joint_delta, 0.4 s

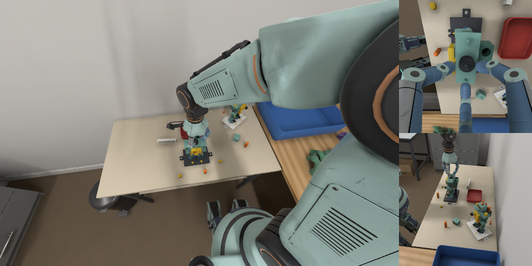R joints -32 7 119 -7 46 60, 324 203 204, 0 0 -100, 91 -41 0, 36, tips 0 -26 147, 23 13 147, -23 13 147. Torso joints 251. Base. Camera 43 206 704, 53 -3 -85, -6 -100 0

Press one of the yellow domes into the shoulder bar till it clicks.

R583435587513476271499i500500500m500500500
